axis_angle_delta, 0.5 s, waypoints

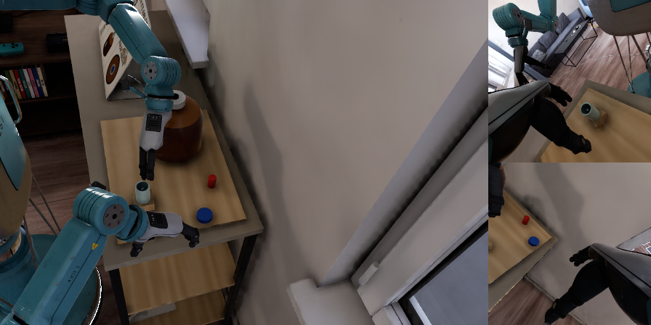R 402 -296 169, 0 0 -100, 100 0 0, 96, tips 15 -12 123, 21 106 124, 4 106 125. L 427 -49 153, 0 1 -100, 34 94 1, 82, tips 15 2 125, 24 -95 126, 6 -95 126. Camera 311 -713 955, 32 57 -76, 93 -34 14

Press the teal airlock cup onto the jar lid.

right position: -0.1 0.1 0.0
left position: -2.6 -2.8 -3.5; rotation: -0.01 -0.01 1.00 8.1; gripper: 8.3; thumb: 0.0 0.0 0.0; index: 0.0 0.0 0.0; middle: -0.1 0.0 0.0
